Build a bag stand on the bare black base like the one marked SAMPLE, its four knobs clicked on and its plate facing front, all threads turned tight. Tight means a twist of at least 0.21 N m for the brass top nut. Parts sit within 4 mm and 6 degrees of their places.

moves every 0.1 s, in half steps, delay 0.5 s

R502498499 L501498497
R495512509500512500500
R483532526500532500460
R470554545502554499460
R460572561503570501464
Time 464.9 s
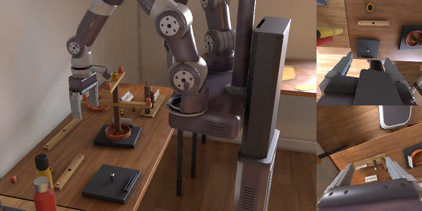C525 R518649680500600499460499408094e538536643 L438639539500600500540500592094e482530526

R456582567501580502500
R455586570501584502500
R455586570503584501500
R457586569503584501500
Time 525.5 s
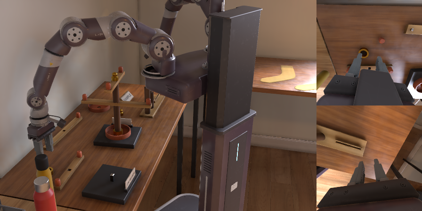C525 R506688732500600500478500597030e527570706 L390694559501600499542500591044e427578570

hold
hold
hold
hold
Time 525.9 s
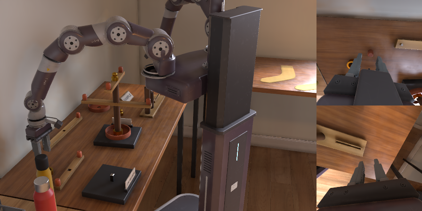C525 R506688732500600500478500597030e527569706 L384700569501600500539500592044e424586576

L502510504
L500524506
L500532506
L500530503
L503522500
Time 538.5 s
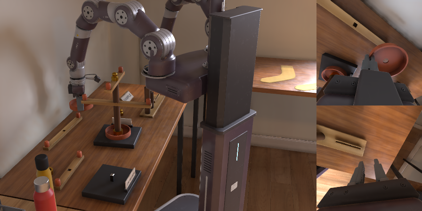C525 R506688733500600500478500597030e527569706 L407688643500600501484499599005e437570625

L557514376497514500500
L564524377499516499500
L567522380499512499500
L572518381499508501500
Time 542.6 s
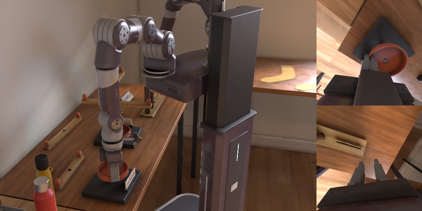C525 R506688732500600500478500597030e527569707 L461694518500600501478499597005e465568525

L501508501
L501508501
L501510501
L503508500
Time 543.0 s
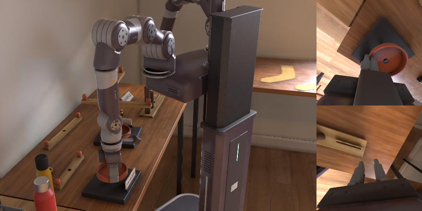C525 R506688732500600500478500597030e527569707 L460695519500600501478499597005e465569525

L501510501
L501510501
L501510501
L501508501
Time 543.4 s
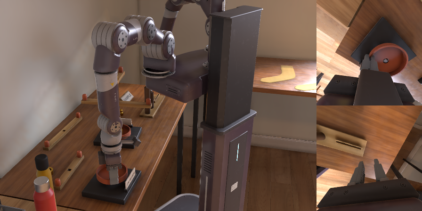C525 R506688732500600500478500597030e527569707 L460698519500600501478499597005e464571525

L501508501
L503510503
L503508503
L501506501
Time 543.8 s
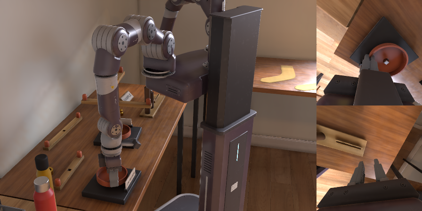C525 R506688732500600500478500597030e527569707 L460700519500600501478499597005e464574525

L501504501
hold
hold
L500498500
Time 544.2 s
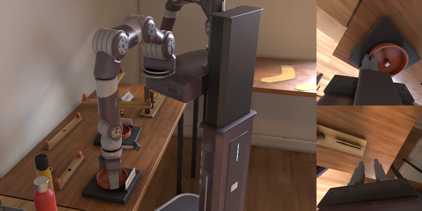C525 R506688732500600500478500597030e527569707 L460703519500600501478499597005e464576525

hold
hold
hold
hold
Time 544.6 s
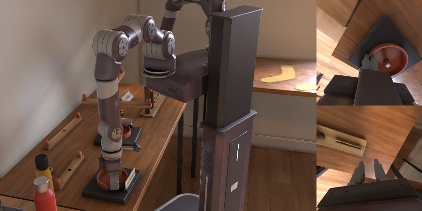C525 R506688732500600500478500597030e527569707 L460703519500600500478500597005e464577525

L504498501500500500511
hold
L501498501
hold
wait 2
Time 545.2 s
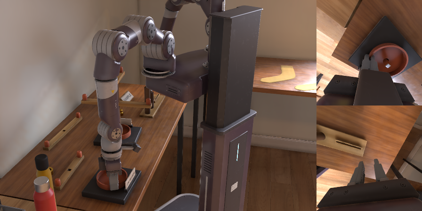C525 R506688732500600500478500597030e527569707 L460703519500600500478499597005e464577525

L501476501
L499454501500498500540
L492450506500498500540
L483462512500498500530
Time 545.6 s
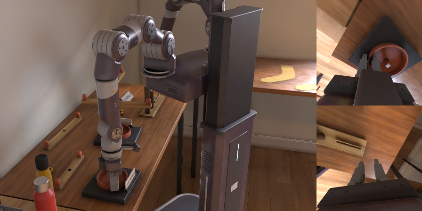C525 R506688732500600500478500597030e527569707 L460703519500600501478499597016e464577525

L478468512
L478470512500498500500
L479470514
L474472517500498500500
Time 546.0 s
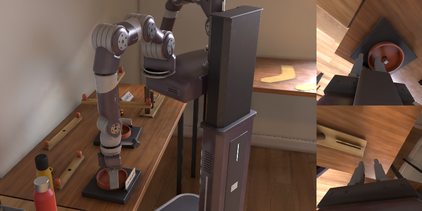C525 R506688732500600500478500597030e527569706 L459697519500600500477500597051e464572526

L442478531501496501500
L407488545501494501500
L390506554501492501500
L386518555501492501500
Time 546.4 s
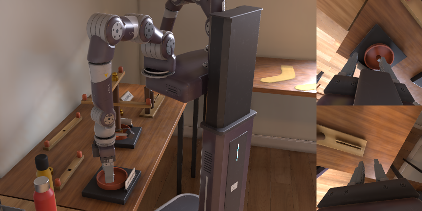C525 R506688732500600500478500597030e527569706 L455691521500600500475500597066e461565528

L385524554501494501500
L386528553501494501500
L389530553500494503500
L390532551500494503500
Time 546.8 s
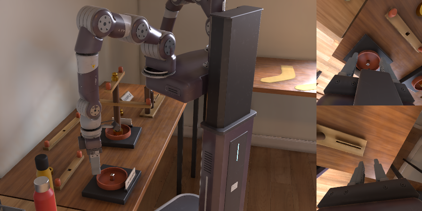C525 R506688732500600500478500597030e527569706 L440687527500600500472501596066e452561536

L399532548500494503500
L412532542501494501500
L436530531501494501500
L461526519
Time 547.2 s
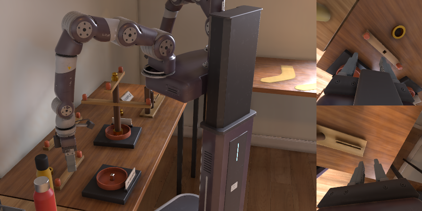C525 R506688732500600500478500597030e527569706 L417693538501600500467500595066e437568548

L482516508
L494504503500500503500
hold
hold
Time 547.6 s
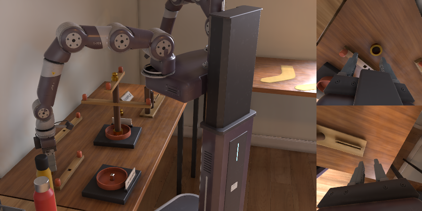C525 R506688732500600500478500597030e527569706 L397700548501600500463500593066e427579559

hold
hold
L503498497
hold
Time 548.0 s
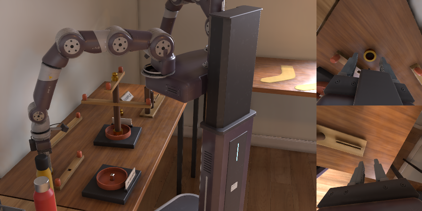C525 R506688732500600500478500597030e527569707 L393703550500600500462500593066e425585561

L503498497
hold
hold
hold
hold
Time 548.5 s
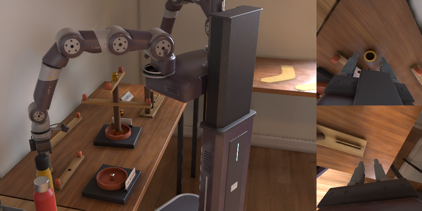C525 R506688732500600500478500597030e527569707 L393703549500600500462500593066e425585561

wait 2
L502508504
L500520508
L500526506
L500526503
L501518501
L503512500
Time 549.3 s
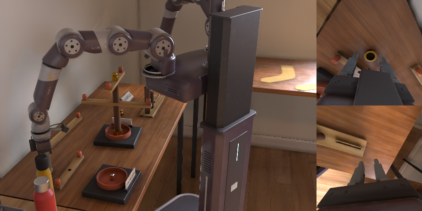C525 R506688732500600500478500597030e527569707 L393703549500600500462500593066e425585561

L503504500
L503502500
hold
L503498500500500500460
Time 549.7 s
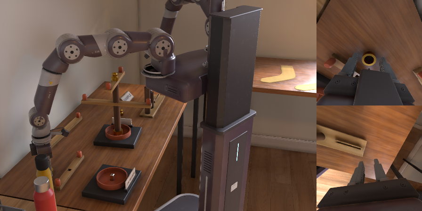C525 R506688732500600500478500597030e527569706 L392709550500600500462500593066e425590562

L503498500500500500460
L503498500500500500460
L503498500499500501490
L503498500499500501490
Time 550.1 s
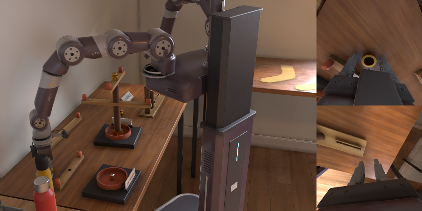C525 R506688732500600500478500597030e527569707 L393710550500600500462500593066e425592562

L503498500500500500490
hold
hold
hold
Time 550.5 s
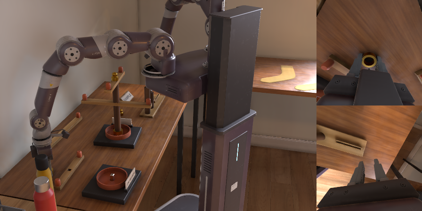C525 R506688732500600500478500597030e527569707 L393710550500600500462500593041e425592562

hold
L518478495
L541458488500498500500
L571450479500496500500
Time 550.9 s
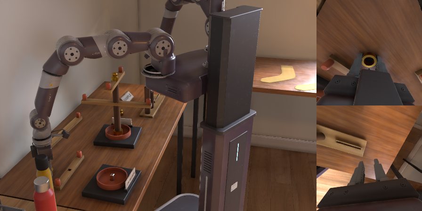C525 R506688732500600500478500597030e527569706 L393710550500600500462500593041e425592562

L598456473500496500500
L613464469500496500500
L618472467501496499500
L615476467501494499500
L616478466500494497500
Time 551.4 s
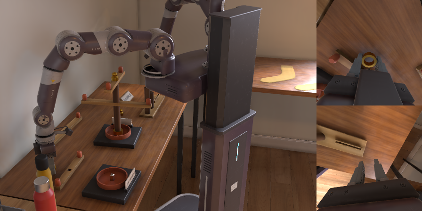C525 R506688732500600500478500597030e527569706 L398705549499600500462500592041e426586560

L618482467500496497500
L619484468500496500500
L612488473500496500500
L597494475500496500500
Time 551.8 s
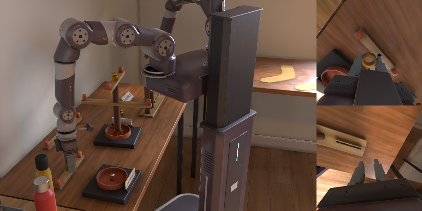C525 R506688732500600500478500597030e527569707 L420698542499600500459499591041e433574551

L573502480
L549508485499498499500
L525506493
hold
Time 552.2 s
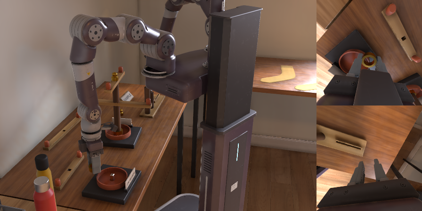C525 R506688732500600500478500597030e527570707 L444695535499600500455499590041e445568539

Le497502492
hold
hold
hold
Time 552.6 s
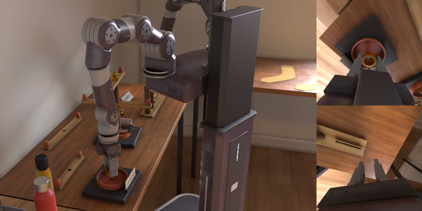C525 R506688732500600500478500597030e527569707 L457696532500600500454500589041e456569530

hold
hold
L501498501
hold
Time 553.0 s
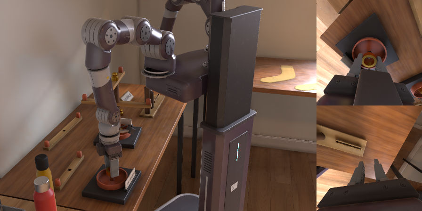C525 R506688732500600500478500597030e527569707 L457696531500600500454500589041e456569529

hold
L501498501
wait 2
L501508501503500500500
L501518501
L501524499
L501524499
L503520500
L501514501
L501508501
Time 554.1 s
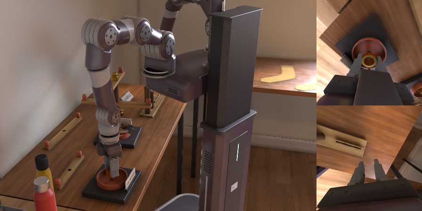C525 R506688732500600500478500597030e527569707 L457697532500600500454500589041e456570529

hold
hold
hold
hold
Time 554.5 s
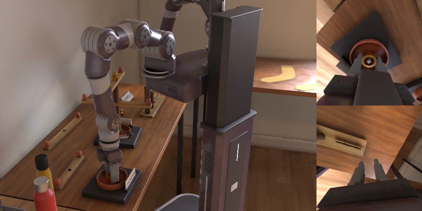C525 R506688732500600500478500597030e527569707 L457702532500600501454499589041e455575528

hold
hold
L501498499
hold
hold
L503498500
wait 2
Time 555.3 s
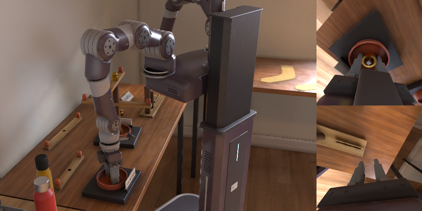C525 R506688732500600500478500597030e527569707 L457703532500600501454499589041e455577528

hold
hold
hold
L501500501500500500511
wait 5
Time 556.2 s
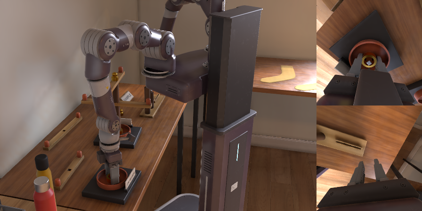C525 R506688732500600500478500597030e527569707 L457703531500600501454499589041e455577527

L501472501
L496446507
L477426531
L456418560
L441416579
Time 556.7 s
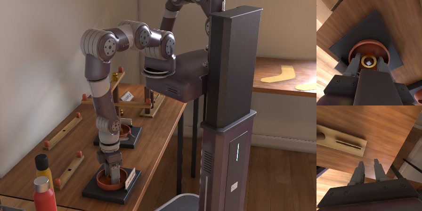C525 R506688732500600500478500597030e527569707 L457704531500600501454499589052e455577528

L437420583500500500500
L436422587
L438422587
L441422587
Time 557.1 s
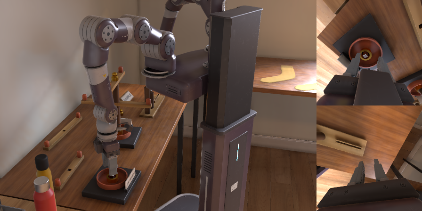C525 R506688732500600500478500597030e527570707 L454692535500600501454499589052e454568532

L445422588500498500500
L456428598500496500500
L470438606
L488452619503508500500
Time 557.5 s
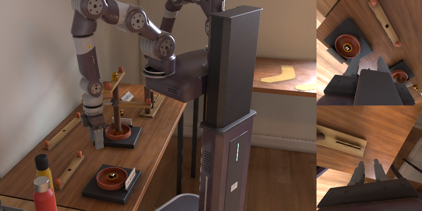C525 R506688732500600500478500597030e527569706 L440676553500600500454500589052e446551552

L498464626503522500500
L507476631503528500500
L512482634503530500500
L519490632503526500500
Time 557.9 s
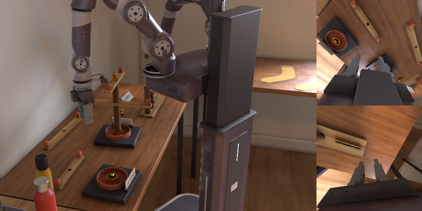C525 R506688732500600500478500597030e527569706 L430661572500600499452501588052e447538574

L528494632503524500500
L533500629503520500500
L538504627503516500500
L542506629503514500500
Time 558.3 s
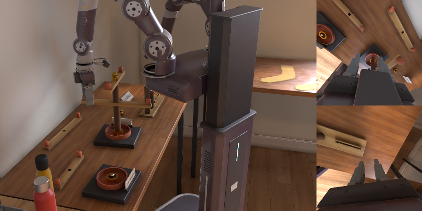C525 R506688732500600500478500597030e527569706 L430655597500600499465501594052e451532593

L543508627504514498500
L545508626504516498500
L551508621503516500500
L576504600503498500500
